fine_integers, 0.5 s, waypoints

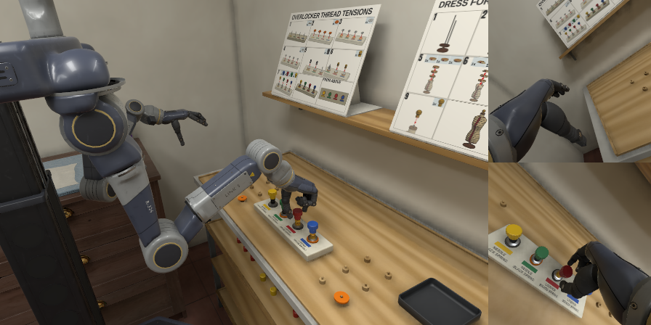R 520 -180 88, 0 1 -100, 99 11 0, 22, tips 15 21 124, 15 73 126, 7 43 74, -10 40 65, -22 40 59. L 399 351 201, 50 0 -87, -87 0 -50, 96, tips 15 12 123, 21 -106 124, 4 -106 125, -13 -107 122, -28 -104 102. Base. Camera 93 -819 589, 36 84 -41, 90 -43 -8
52026,-18042,8818,-20902,-23350,-43,2217,1477,2099,12411,1506,7289,12569,654,4342,7378,-971,4038,6514,-2161,3958,5865,39858,35097,20136,-19256,19326,-5190,9600,1504,1201,12308,2110,-10569,12422,401,-10624,12529,-1255,-10688,12155,-2815,-10439,10221,0,0,0

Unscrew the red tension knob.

52131,-17892,8808,-29643,-10309,16,2241,1537,2102,12410,1565,7255,12568,649,4354,7395,-972,4042,6528,-2066,3859,6002,39885,35109,20120,-19251,19324,-5193,9600,1501,1199,12308,2112,-10567,12423,401,-10621,12530,-1257,-10690,12154,-2817,-10437,10222,1,-2,0
